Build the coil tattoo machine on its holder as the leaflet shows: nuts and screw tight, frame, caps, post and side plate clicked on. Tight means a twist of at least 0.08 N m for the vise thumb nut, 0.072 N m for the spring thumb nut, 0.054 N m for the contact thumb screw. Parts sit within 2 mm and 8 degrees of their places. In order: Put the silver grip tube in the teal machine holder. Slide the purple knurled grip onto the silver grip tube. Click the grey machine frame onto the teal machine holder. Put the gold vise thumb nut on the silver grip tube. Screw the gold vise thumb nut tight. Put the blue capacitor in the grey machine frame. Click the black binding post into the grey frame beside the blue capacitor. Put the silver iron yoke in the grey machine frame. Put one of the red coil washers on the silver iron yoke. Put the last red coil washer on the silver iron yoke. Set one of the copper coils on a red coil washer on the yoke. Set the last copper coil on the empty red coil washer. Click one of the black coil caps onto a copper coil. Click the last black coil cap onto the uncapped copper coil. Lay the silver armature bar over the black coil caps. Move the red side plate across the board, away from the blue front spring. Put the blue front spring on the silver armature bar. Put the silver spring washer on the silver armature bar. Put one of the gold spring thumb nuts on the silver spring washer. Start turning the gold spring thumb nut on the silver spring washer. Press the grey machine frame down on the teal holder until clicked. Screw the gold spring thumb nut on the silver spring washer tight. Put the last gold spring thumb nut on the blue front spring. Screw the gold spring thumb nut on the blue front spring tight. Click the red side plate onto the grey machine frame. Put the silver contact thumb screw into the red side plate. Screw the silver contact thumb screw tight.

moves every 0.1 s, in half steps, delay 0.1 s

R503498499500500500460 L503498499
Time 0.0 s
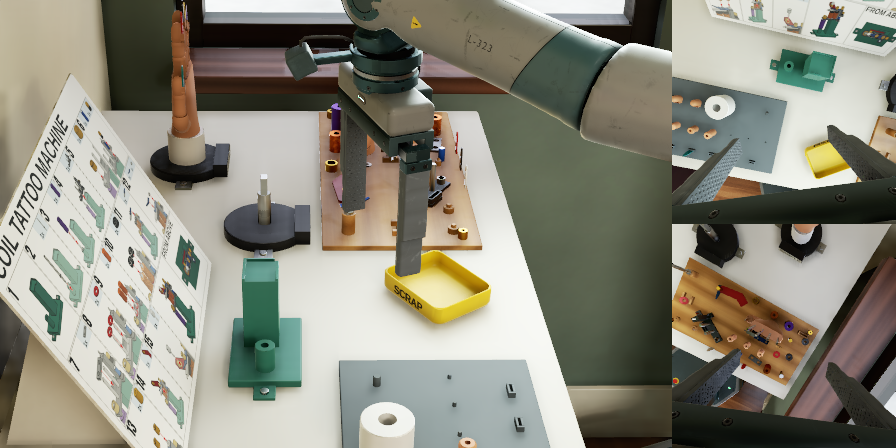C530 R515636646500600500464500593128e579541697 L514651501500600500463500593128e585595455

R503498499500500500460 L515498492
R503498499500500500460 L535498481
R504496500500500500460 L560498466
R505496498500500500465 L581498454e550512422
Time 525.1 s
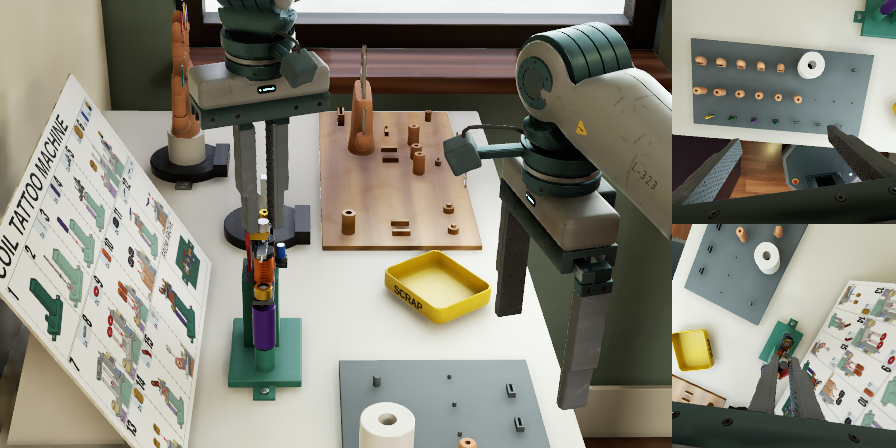C530 R484647500500600500410500456016e524592574 L547651451500600500475500597128e595604385

R501498503500454500500
R501498503499538502494
R504498502499598502500
R503498504500618500500e501506494
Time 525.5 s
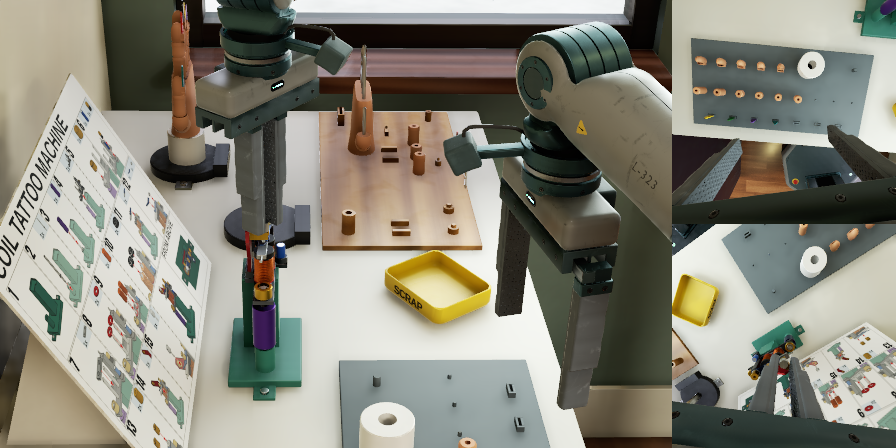C530 R484646500500600500432501426012e524591574 L547651451500600500475500597128e595604385

R501498503500624500500
R501498503500624500497
R502498501500624500500e502508492
R502498501500624500500
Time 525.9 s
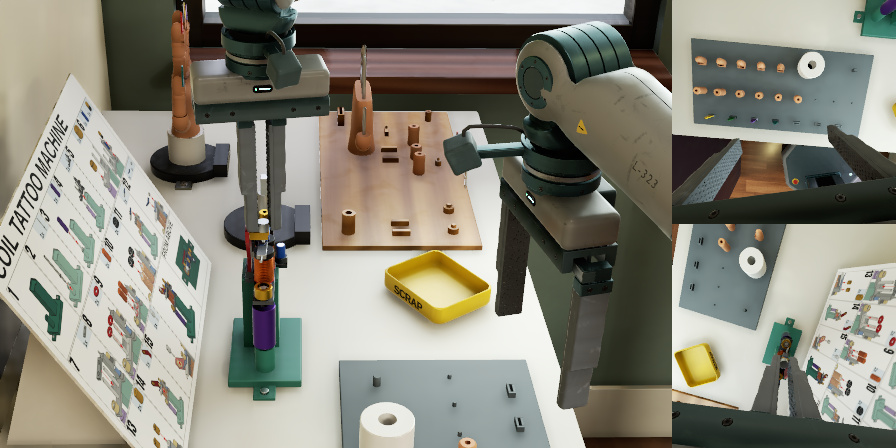C530 R484646500500600500400500492012e524592574 L547651451500600500475500597128e595604385

R502498501500624500500
R502498501500618500500e502506492
R501498503500582500500
R501498503500542500500
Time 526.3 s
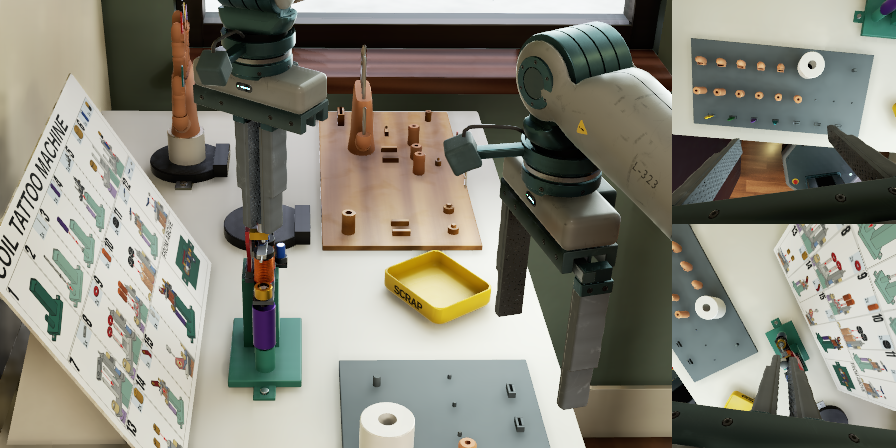C530 R484646500500600500422500562012e524594574 L547651451500600500475500597128e595604385

hold
hold
hold
R502498501499456502504
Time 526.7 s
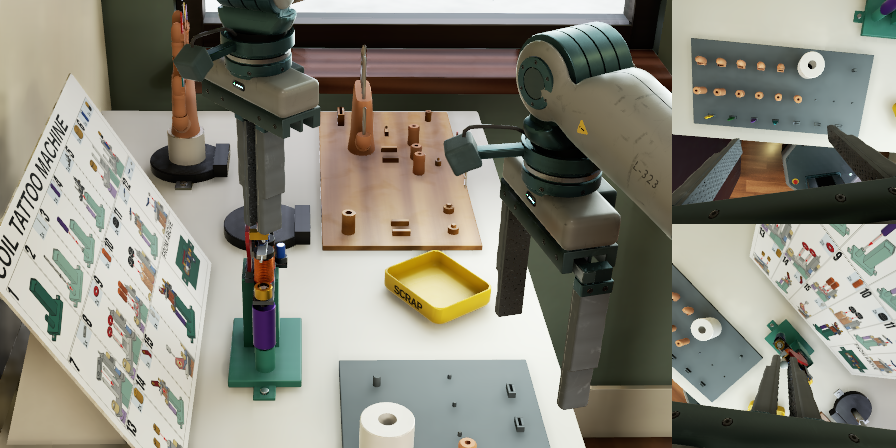C530 R484646500500600500435500576012e524594574 L547651451500600500475500597128e595604385

R502498501499414502500
R502498501500384500500
R503498504500378500500e499488497
R503498504500376500500
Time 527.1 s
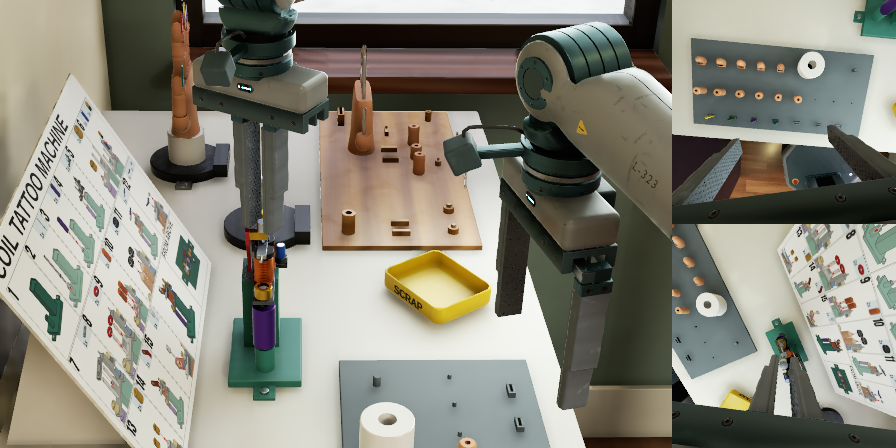C530 R484647500500600500410500543016e524593574 L547651451500600500475500597128e595604384

R503498504500376500500
R504496502500376500500
R504498502500376500500
R503498504500376500500
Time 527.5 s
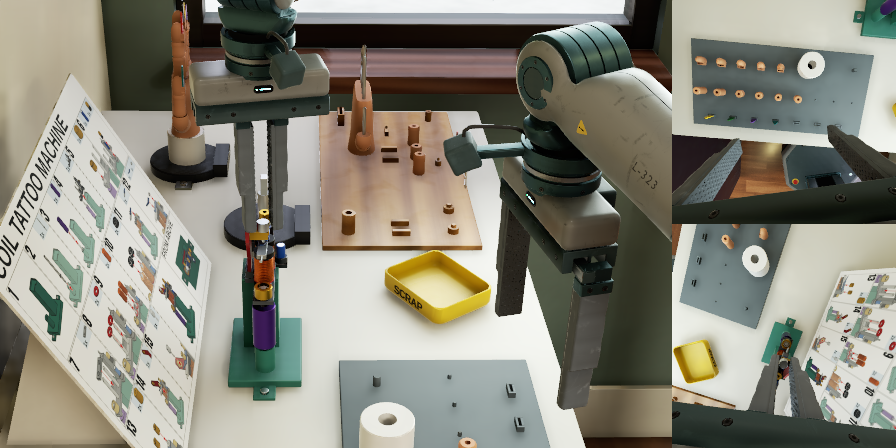C530 R484646500500600500405500469016e524592574 L547651451500600500475500597128e595604385

R501498503500390500500e500490496
R501498503500464500500
R501498503500550500494
R502498501498610499500
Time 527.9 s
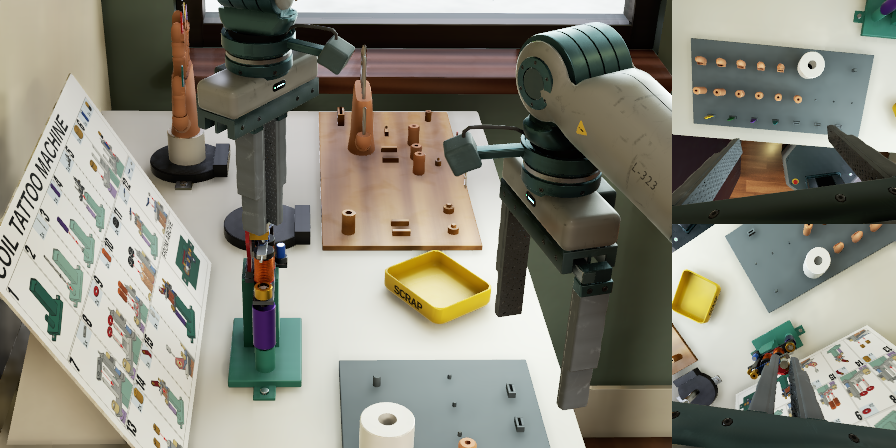C530 R484646500500600501440501420016e524590574 L547651451500600500475500597128e595604385

R502498501499630502500
R502498501499634502500
R502498501500636500500e502508492
R502498501500636500500
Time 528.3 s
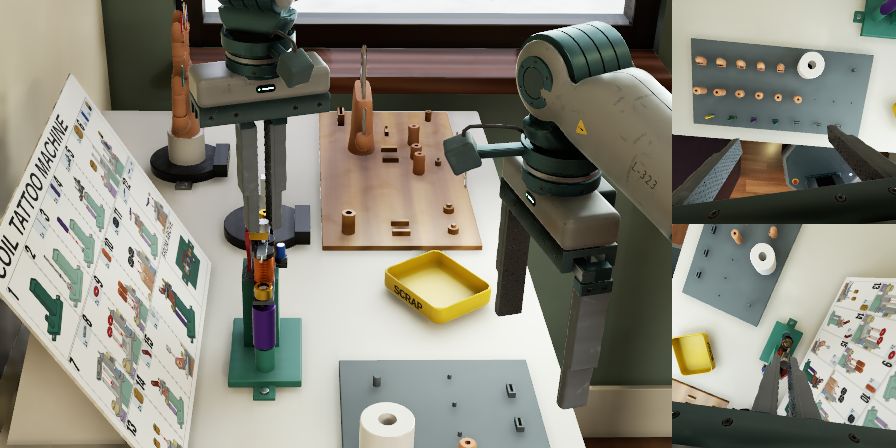C530 R484646500500600500402500479012e524592574 L547651451500600500475500597128e595604385

R502498501500636500500
R502498501499636502500e501508494
R502498501499620502500
R502498501500542500500
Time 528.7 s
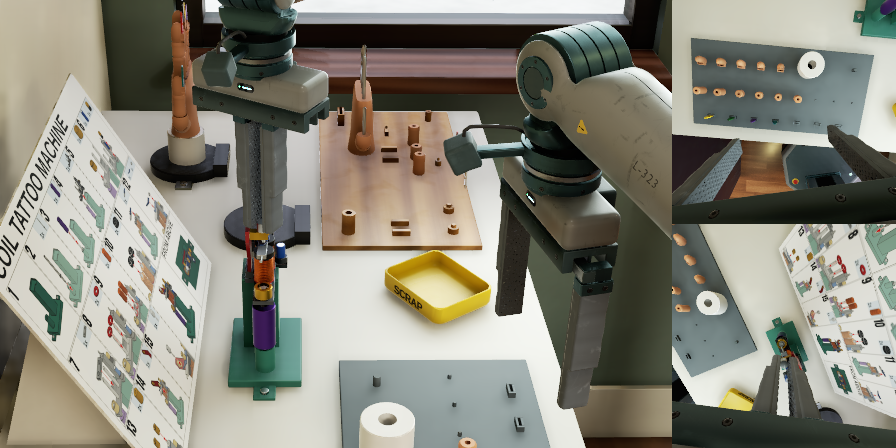C530 R484647500500600500419500559012e524594574 L547651451500600500475500597128e595604385

R502498501500454500505
R502498501498392499500
R501498503498370499500e500492500
R503498504500366500500
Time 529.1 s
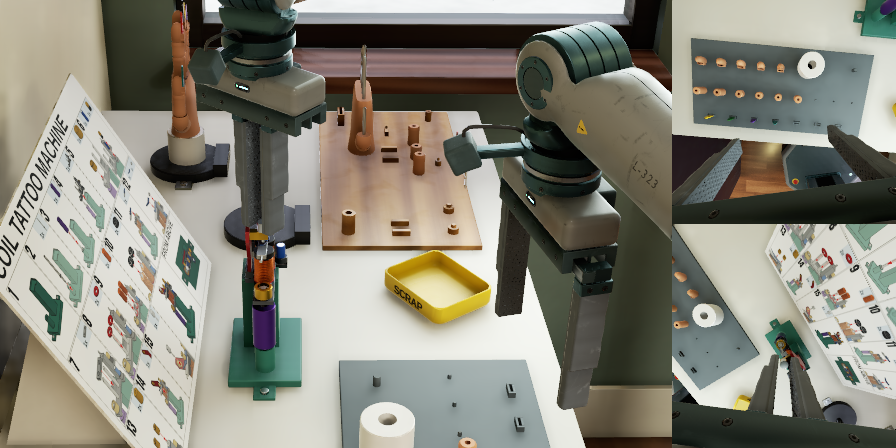C530 R484647500500600500416500555017e524594574 L547651451500600500475500597128e595604385

R503496504500366500500
R503498504500364500500e500488496
R501498503500364500500
R501498503499364502500
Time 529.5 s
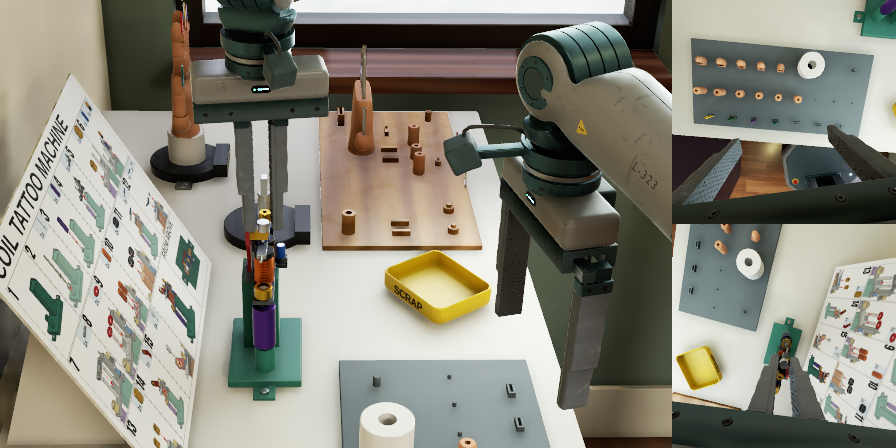C530 R484647500501600500403501475017e524592574 L547651451500600500475500597128e595604384

R502498501499380502500
R504498502500454500500
R503498504500538500493
R501498503500598500500e501502494
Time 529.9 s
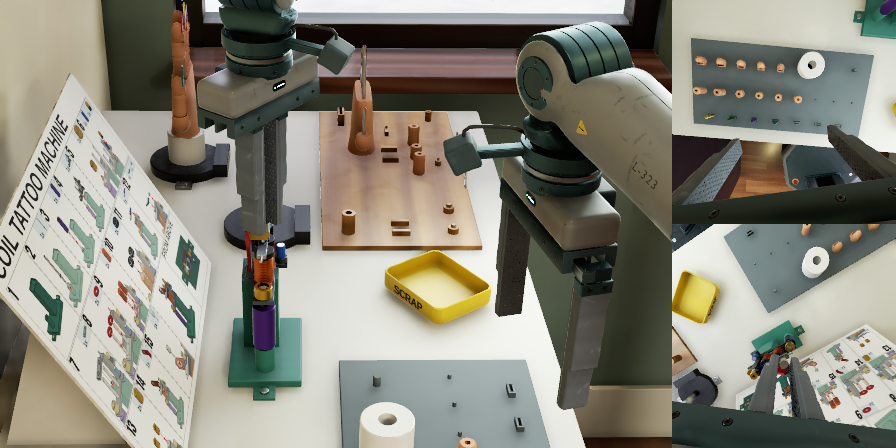C530 R484646500500600500440500420017e524591574 L547651451500600500475500597128e595604385

R501498503500618500500
R501498503500624500500
R501498503500624500500
R501498503499624502497
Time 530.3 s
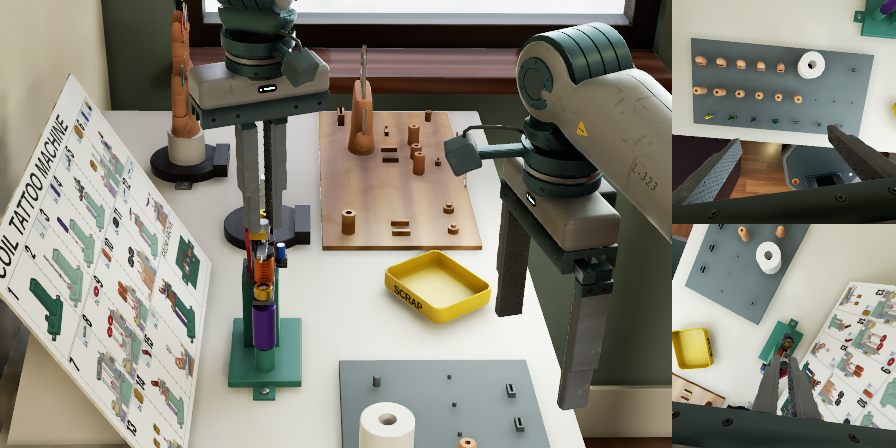C530 R484646500500600500404501473012e524592574 L547651451500600500475500597128e595605385

R501498503499624502500e500504496
R502498501500624500500
R501498503500618500500
R502498501500582500500
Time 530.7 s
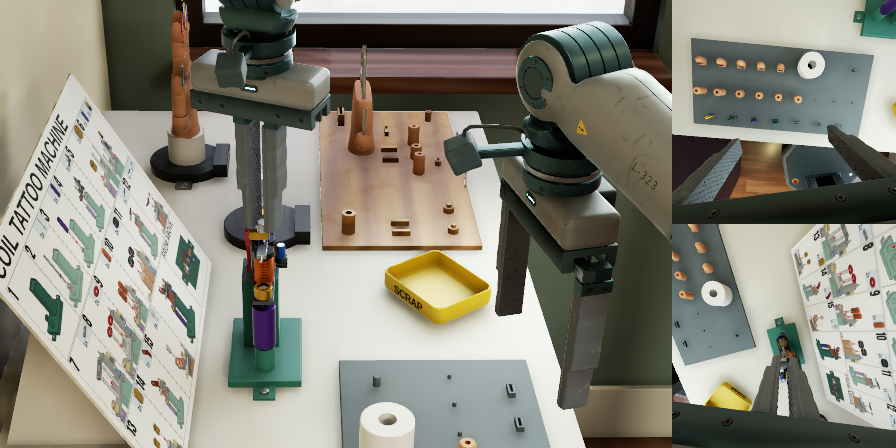C530 R484646500500600500412500547012e524593574 L547651451500600500475500597128e595604385

R502498501500542500500
hold
hold
hold
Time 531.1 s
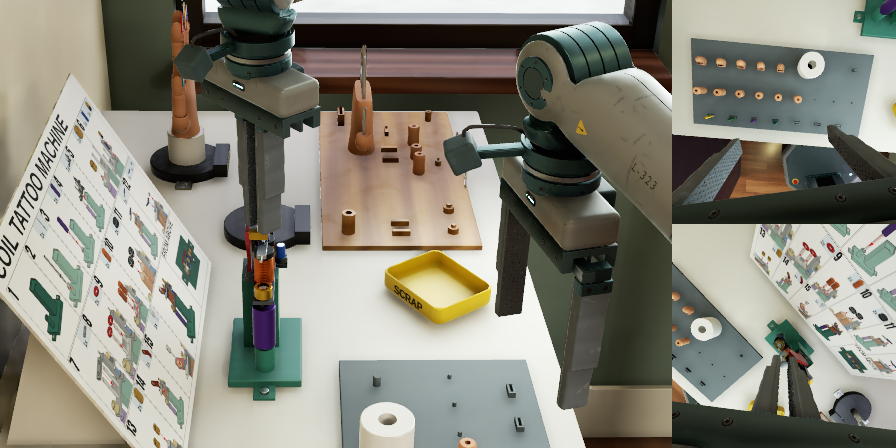C530 R484646500501600500435500576012e524594574 L547651451500600500475500597128e595604385

R503498504499456502505
R503498504499414502500
R503498504500384500500
R502498501500378500500
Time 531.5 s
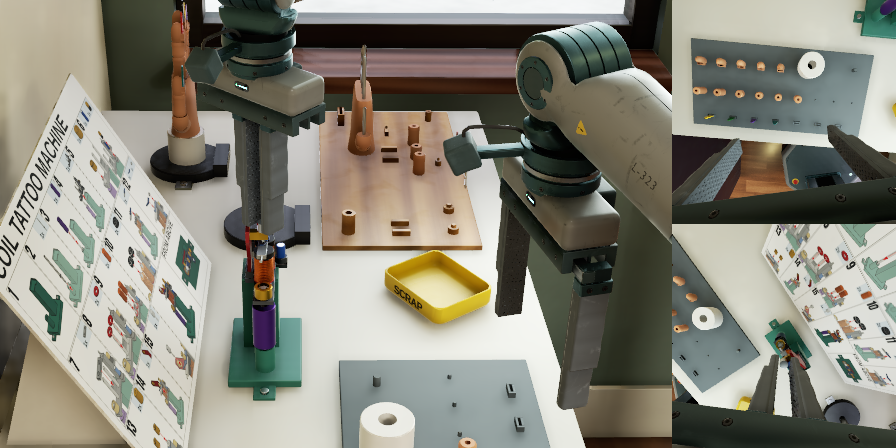C530 R484647500500600500419500559017e524594574 L547651451500600500475500597128e595604385

R502498501500376500500e501492494
R502498501500376500500
R503496504500376500500
R503498504500376500500
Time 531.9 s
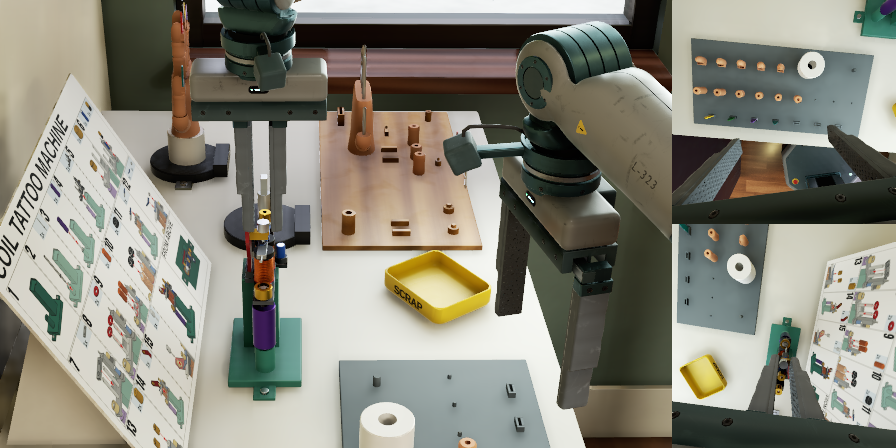C530 R484646500500600500401500487017e524592574 L547650451500600500475500597128e595604385

R503498504500376500500
R501498503500390500500e500492496
R502498501498464499500
R501498503500550500493
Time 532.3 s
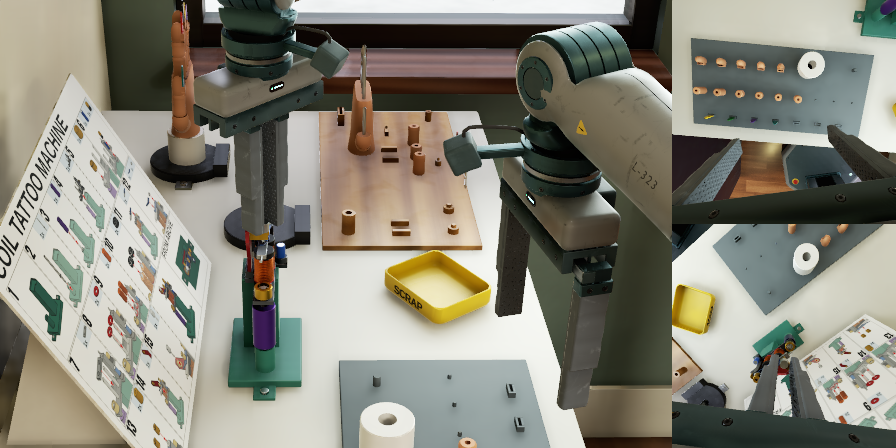C530 R484647500500600501436501423017e524592574 L547651451500600500475500597128e595604385

R504498502500610500500
R502498501499630502500e501508494
R502498501500636500500
R502498501500636500500
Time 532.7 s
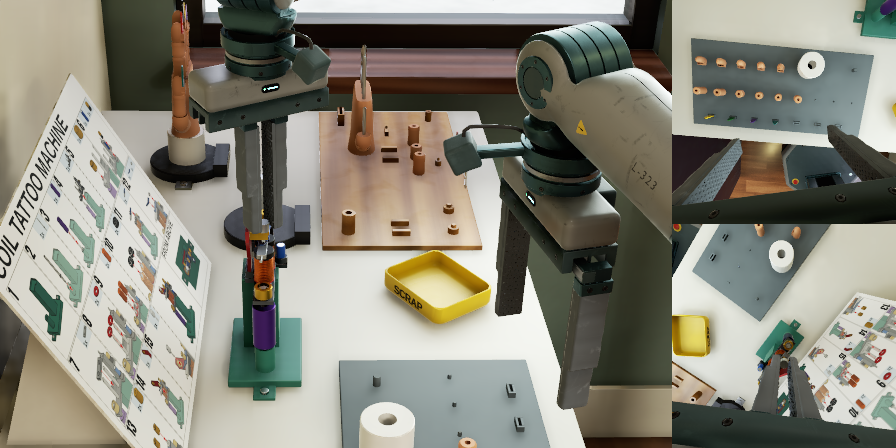C530 R484647500500600500408500460012e524592574 L547651451500600500475500597128e595604385

R502498501500636500500e502508492
R502498501500636500500
R502498501499636502500e500502496
R502498501499620502500
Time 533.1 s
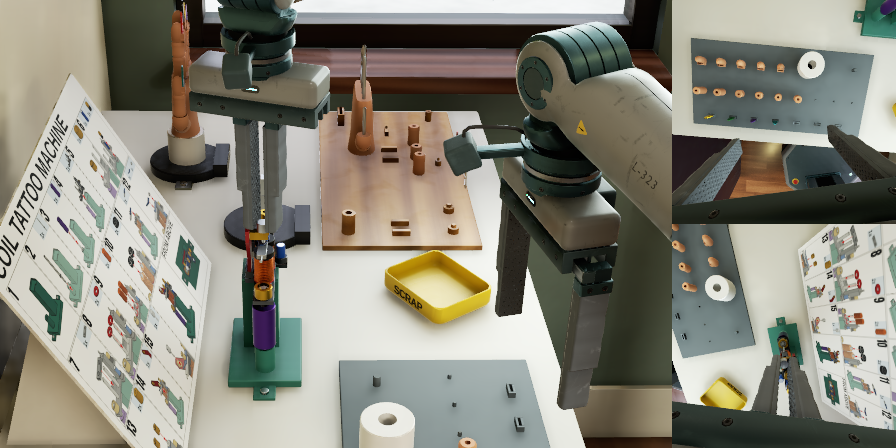C530 R484647500500600500409500541012e524593574 L547651451500600500475500597128e595604385

R501498503500542500500
R501498503500454500504
R502498501500392500500
R504498502500370500500
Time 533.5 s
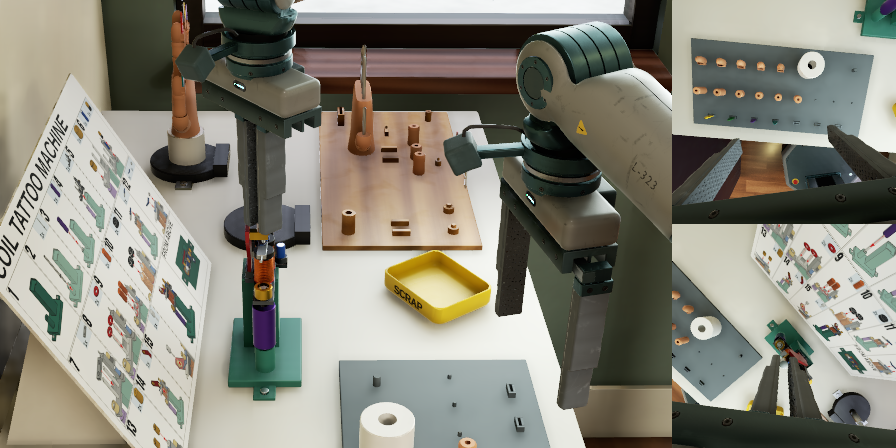C530 R484647500500600500428500570016e524594574 L547651451500600500475500597128e595604385

R503498504500366500500e500492496
R503498504500364500500
R501496503500364500500
R502498501498364499500
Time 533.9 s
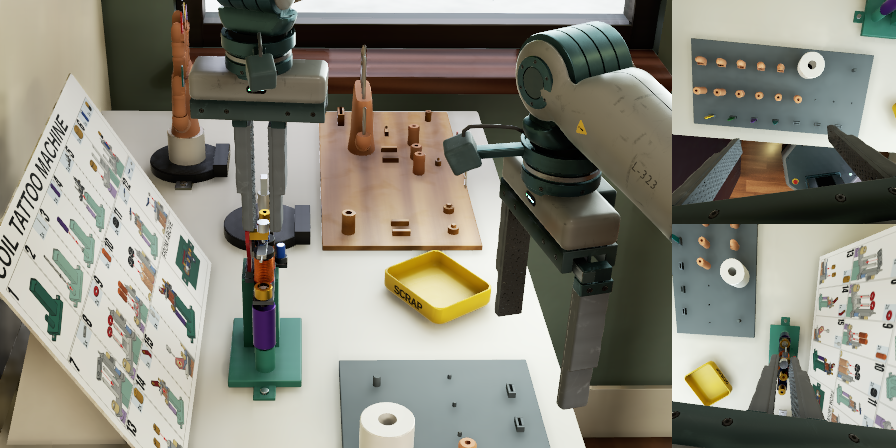C530 R484647500500600500400500496016e524592574 L547650451500600500475500597128e595604385

R502498501498364499500
R503498504500380500500e499490497
R503498504500454500500
R501496503499538502494
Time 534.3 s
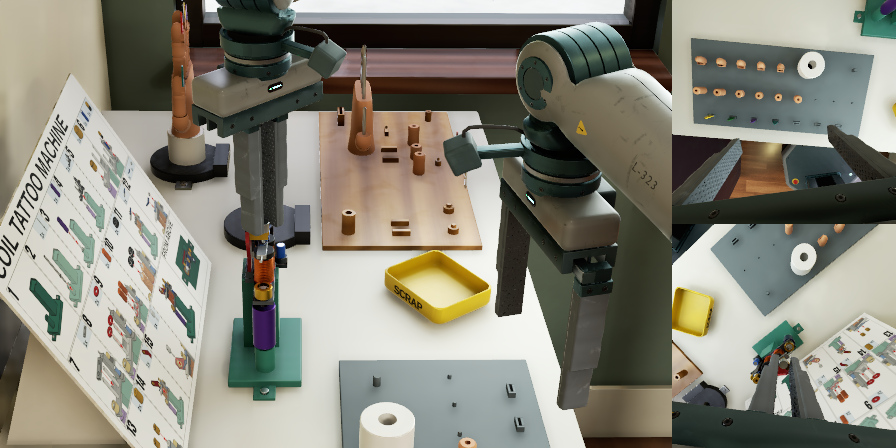C530 R484647500501600500435501424016e524592574 L547651451500600500475500597128e595604385

R502496501499598502500
R502496501500620500500
R502496501500624500500
R502496501500624500500e502506492
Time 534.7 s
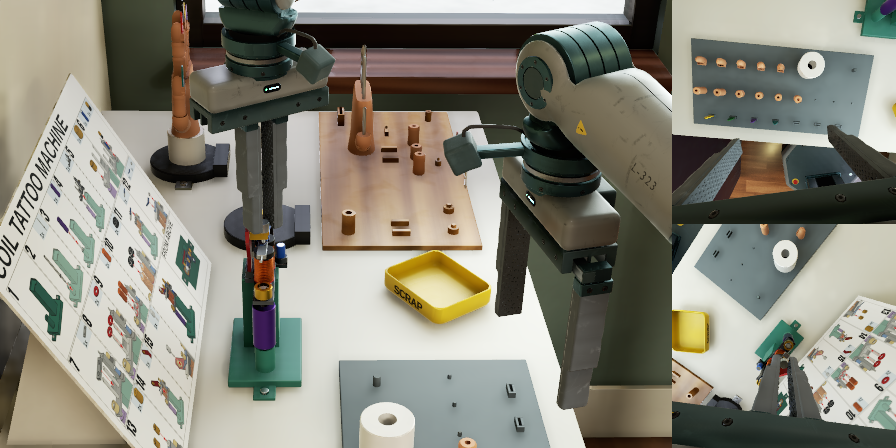C530 R484647500500600500411500455012e524592574 L547651451500600500475500597128e595605385

R502496501499624502500
R502496501499624502497
R503498504500624500500e502506496
R503498504500478500500
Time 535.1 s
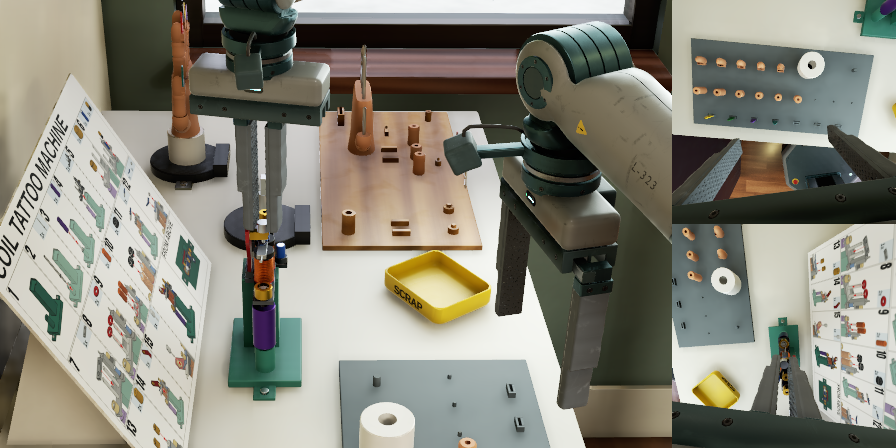C530 R484646500500600500404500530013e524593574 L547651451500600500475500597128e595605385

hold
hold
hold
hold
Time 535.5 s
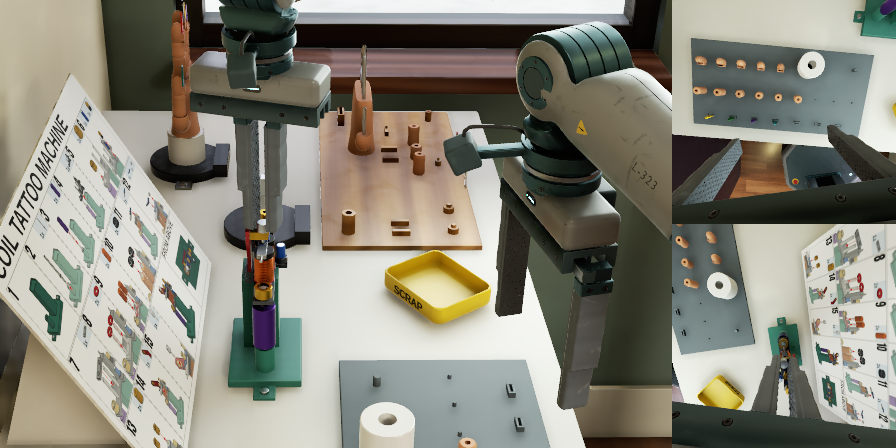C530 R484646500500600500403500523012e524593574 L547651451500600500475500597128e595604385

R502498501500500500505
hold
hold
hold
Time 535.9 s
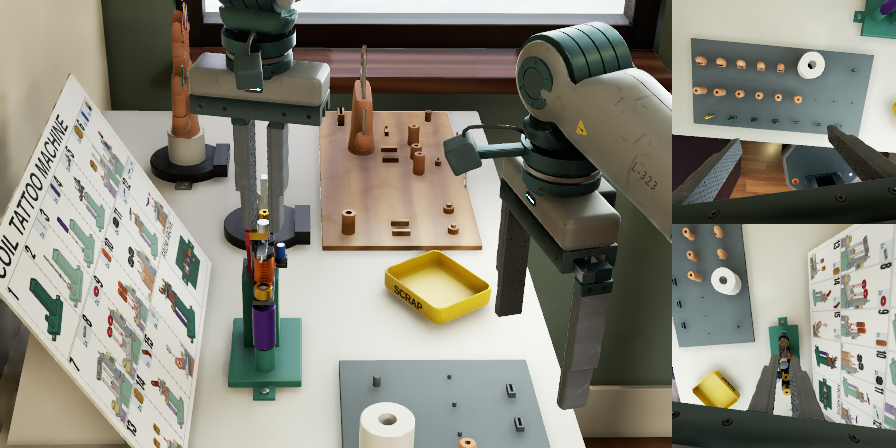C530 R484646500500600500402500521017e524593574 L547651451500600500475500597128e595604385

R503498504500492500500
R503498504500462500500
R501498503500428500500
R502498501500408500500
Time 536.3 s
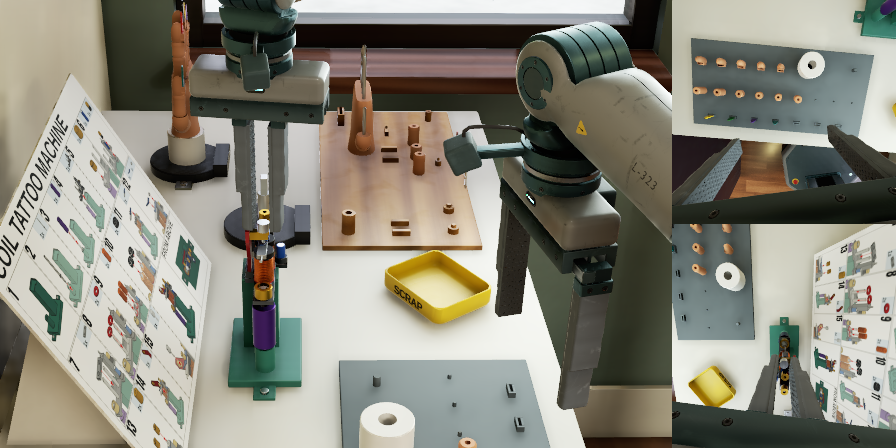C530 R484646500500600500400500508017e524593574 L547651451500600500475500597128e595604385

R502498501500400500500
R504498502500398500500
R503498504500406500500
R503498504500438500500
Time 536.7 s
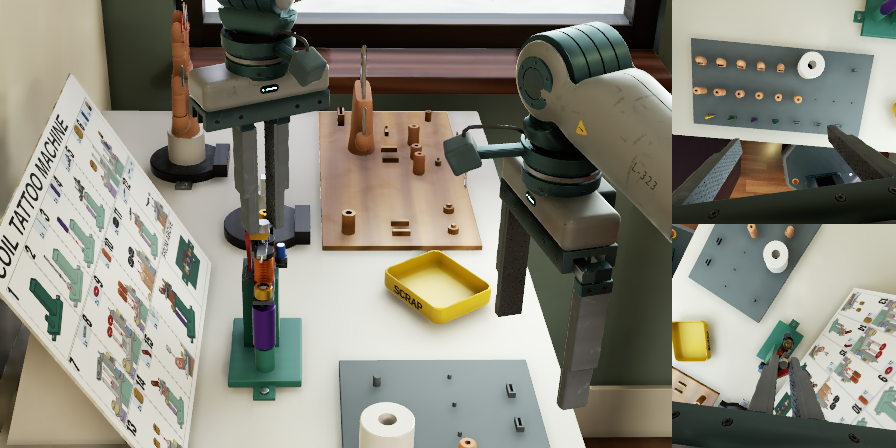C530 R484647500500600500414500449017e524593574 L547651451500600500475500597128e595604385

R501498503500470500500
hold
R502498501
hold
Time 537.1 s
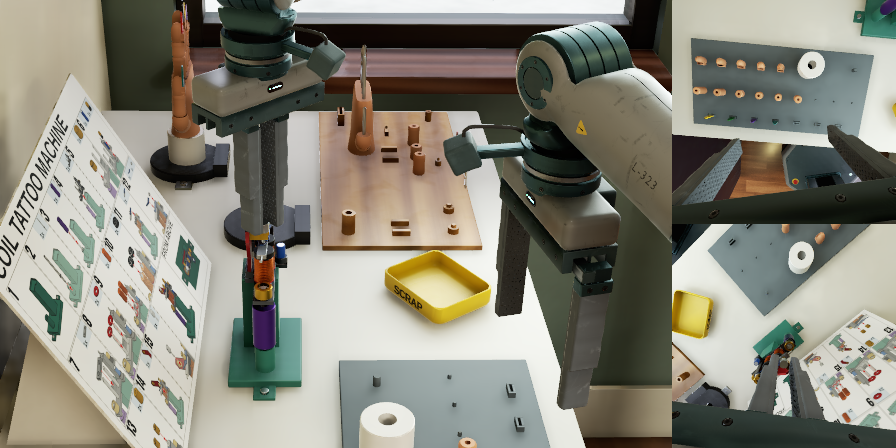C530 R484647500500600501426501433017e524592574 L547651451500600500475500597128e595604385

R504498502499500502483
hold
hold
hold
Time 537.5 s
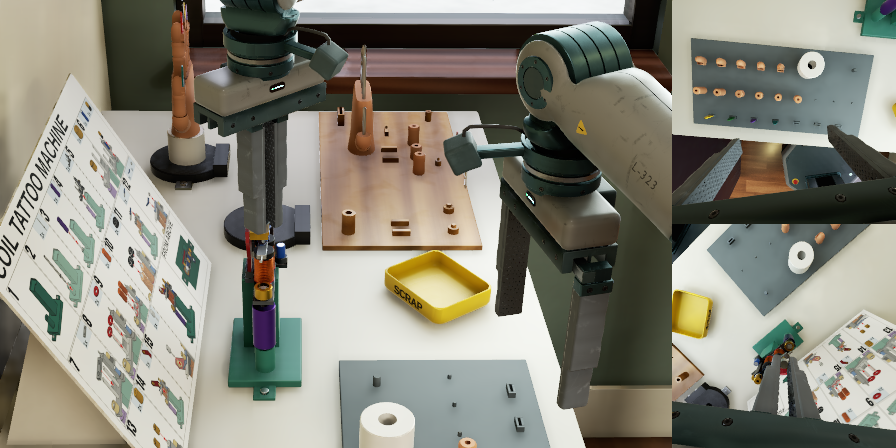C530 R484647500499600500426500433011e524593574 L547651451500600500475500597128e595604385

R502498501498504499500
R502498501498520499500e499494493
R502498501500536500500
R502498501500546500500
R502498501500548500500
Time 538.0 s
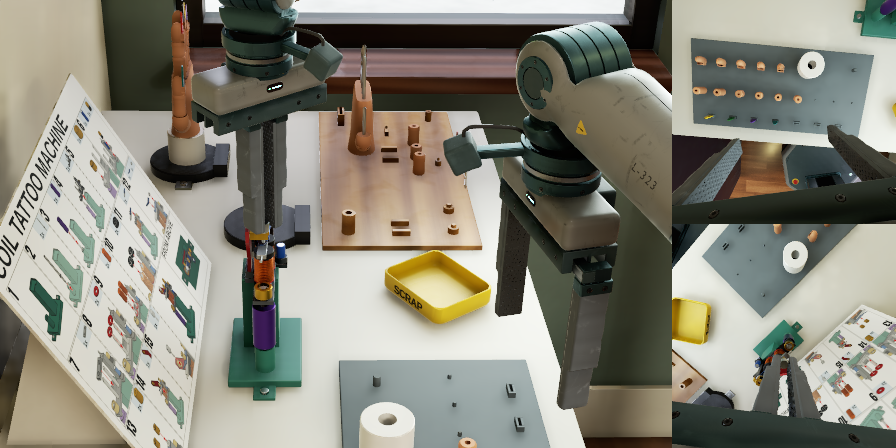C530 R484647500500600500420500440011e524592574 L547651451500600500475500597128e595605385

R502498501500538500500
R502498501500494500500
hold
hold
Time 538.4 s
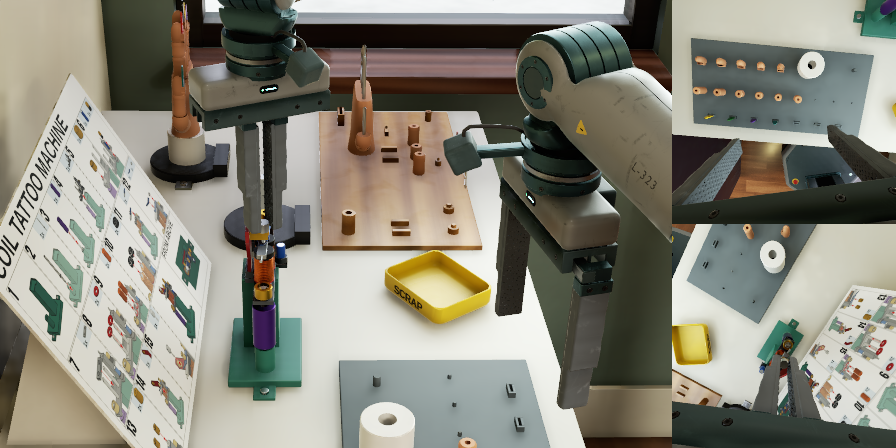C530 R484647500500600500410500457011e524592574 L547651451500600500475500597128e595605385

hold
hold
R502498501500516500500
R502498501500534500500
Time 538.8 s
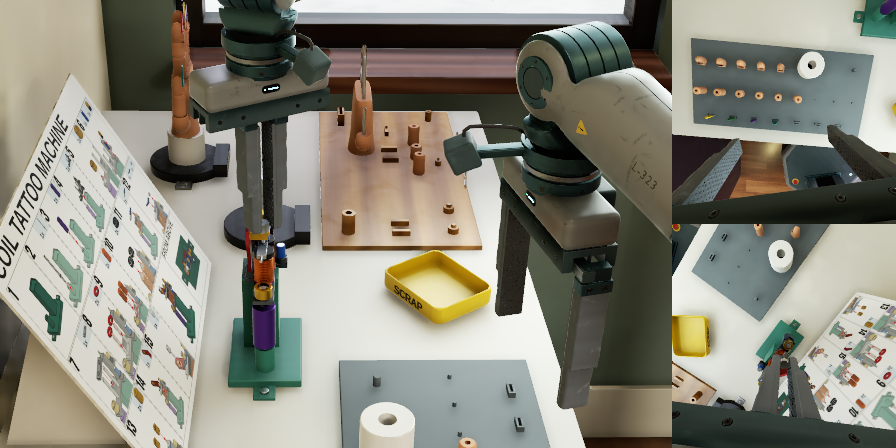C530 R484647500500600500413500451012e524592574 L547651451500600500475500597128e595605385

R502498501500546500500
R502498501499548502500
R502498501499542502500
R501498503499532502500
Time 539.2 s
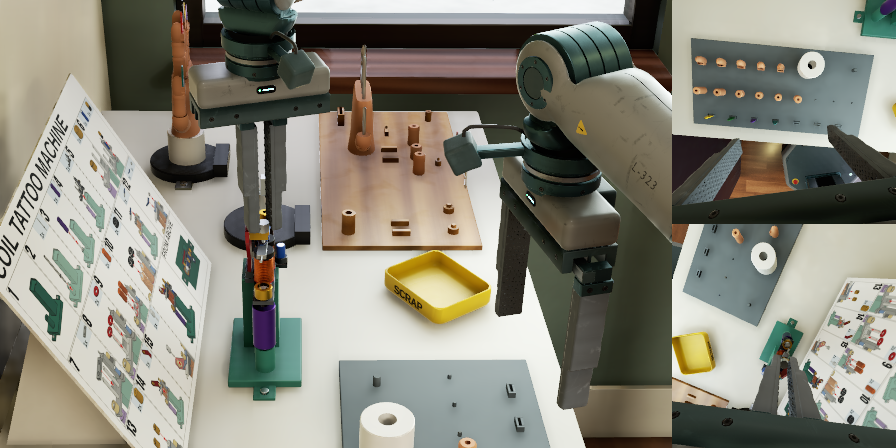C530 R484647500500600501404500472012e524593574 L547651451500600500475500597128e595605385

R501498503500518500500
hold
hold
hold
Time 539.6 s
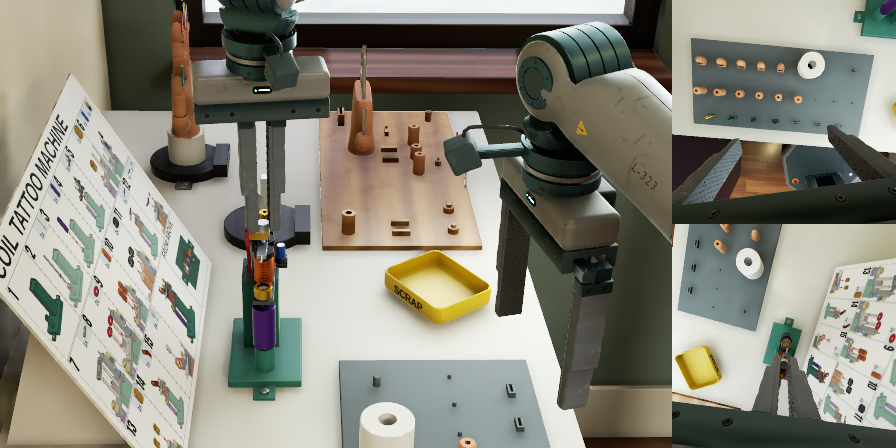C530 R484647500500600501401500486011e524593574 L547651451500600500475500597128e595605385

R503498504500502500510
hold
hold
hold
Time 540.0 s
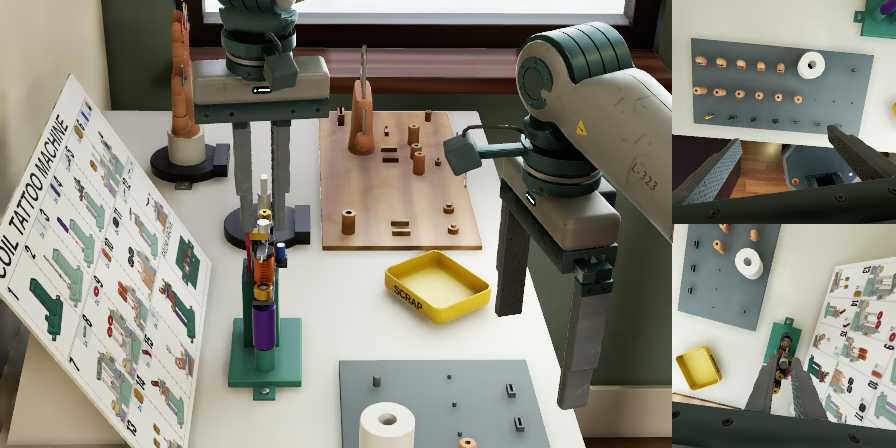C530 R484647500500600501401500487021e524593574 L547651451500600500475500597128e595605385

R501494512
R498486528
R496482547e497488539
R493482563
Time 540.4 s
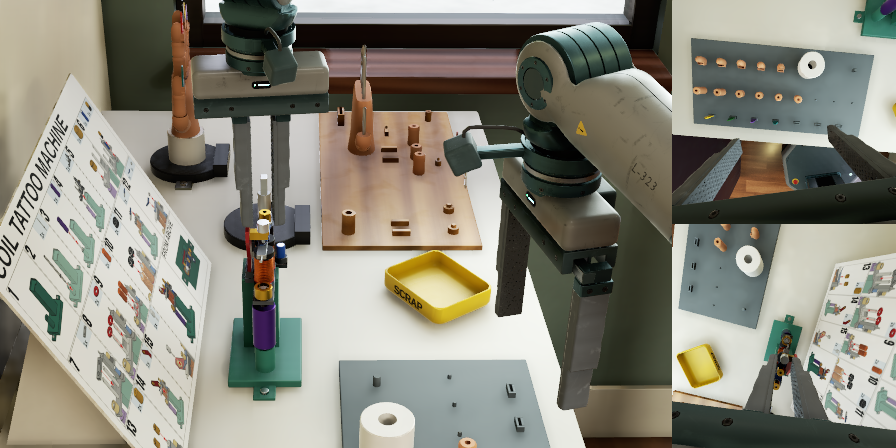C530 R483645503500600501401500487021e524593575 L547651451500600500475500597128e595605385

R494486570
R492490574
R490496582
R486504595
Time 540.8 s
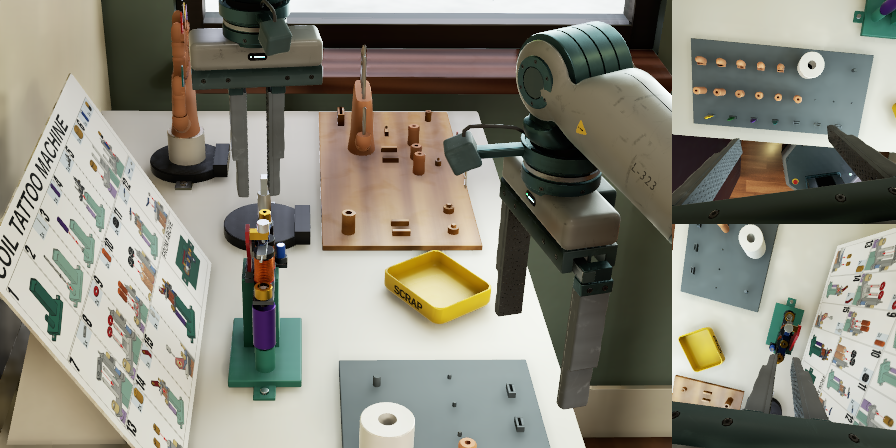C530 R482643515500600501401500487021e524591586 L547651451500600500475500597128e595605385

R483510607500500500539
R481514617
R479514620e515510586
R480514619e518508584
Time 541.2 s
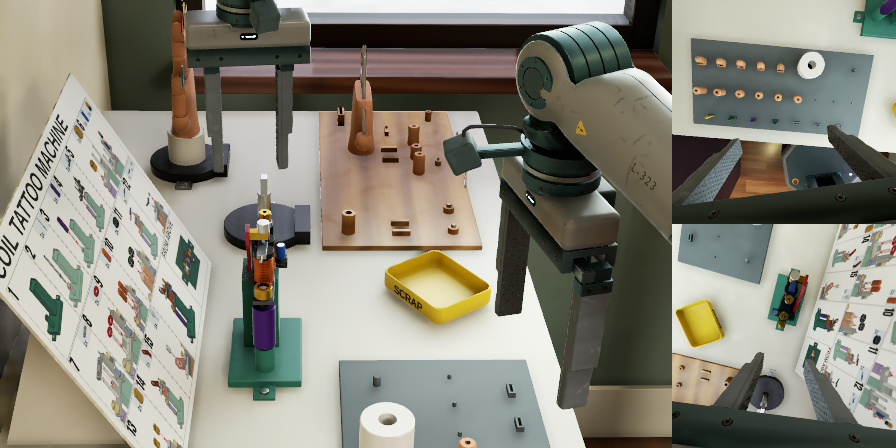C530 R478645533500600500401500487060e525594601 L547651451500600500475500597128e595605385

R483512602e518504570
R489512579500500500500
R492506549
R497502525
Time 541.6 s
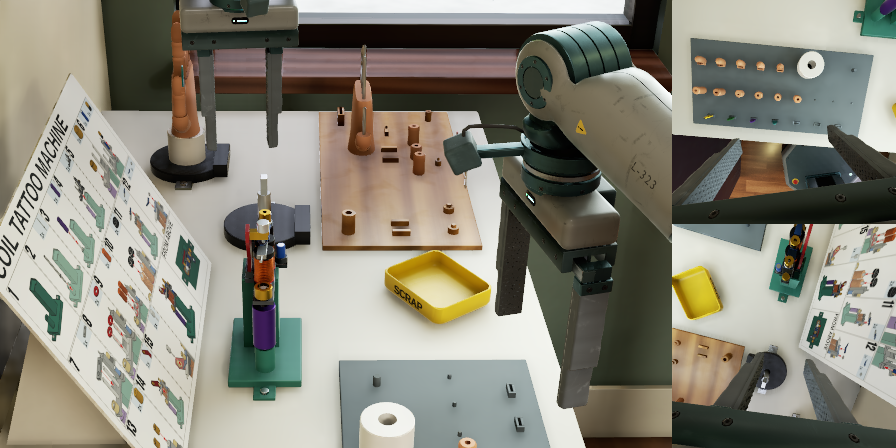C530 R475648551500600500401500487060e528595615 L547651451500600500475500597128e595605385

hold
R502498501500500500500
hold
hold
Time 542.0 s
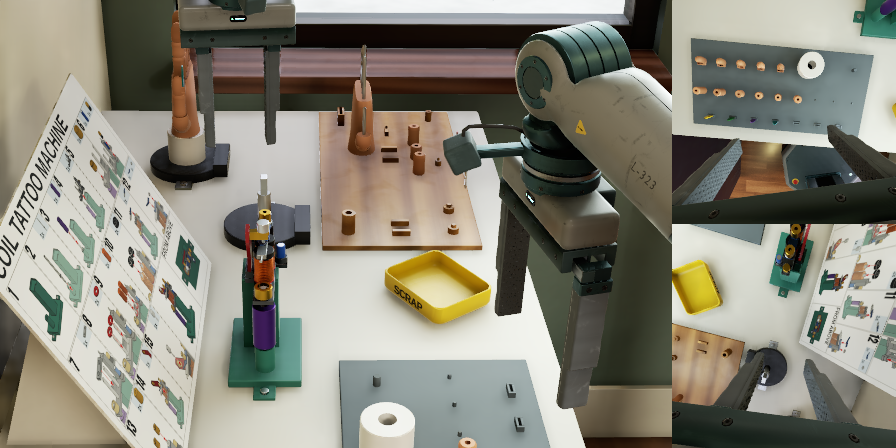C530 R474648553500600500401500487060e529595617 L547651451500600500475500597128e595605385

hold
hold
hold
R503498499
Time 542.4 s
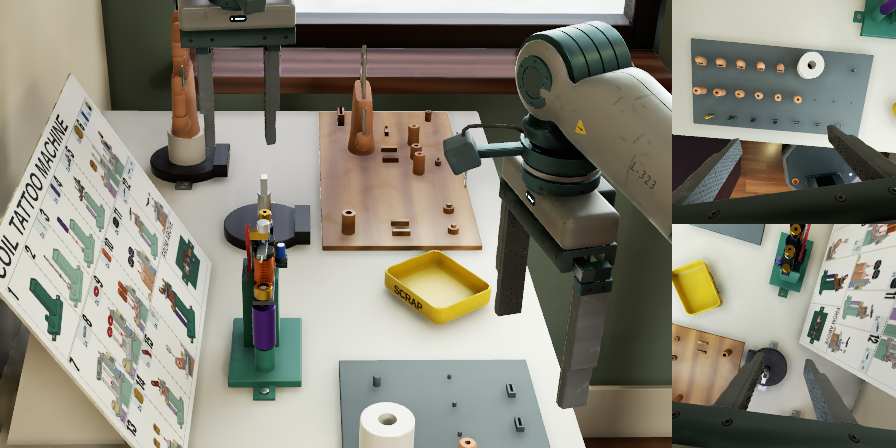C530 R474648553500600500401500487060e529595617 L547651451500600500475500597128e595605385

hold
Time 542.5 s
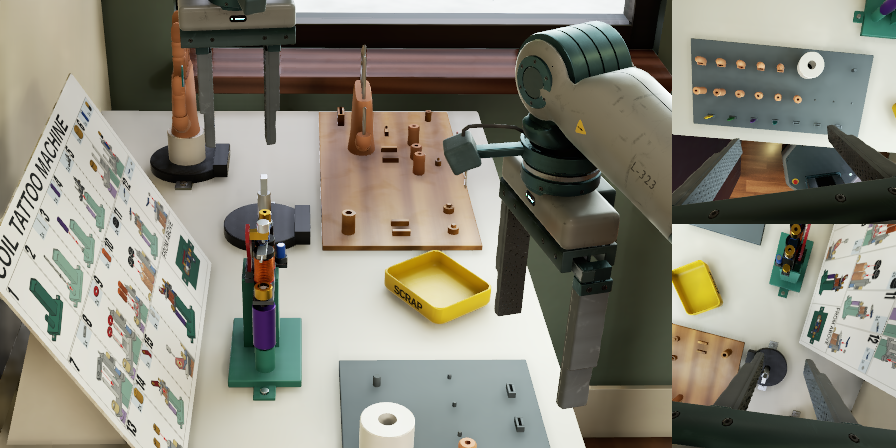C530 R474648553500600500401500487060e529595617 L547651451500600500475500597128e595605385

hold
hold
hold
hold
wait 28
done
